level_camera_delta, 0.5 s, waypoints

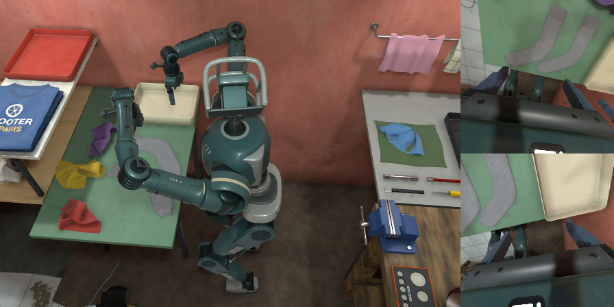R -263 1227 1302, -1 100 -1, 10 1 99, 110. L -379 1147 983, 0 100 0, 8 0 100, 110. Base. Camera 2274, -1 79 61, 100 1 0

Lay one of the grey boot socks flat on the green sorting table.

R490522533484520505500 L500500500 B500500500
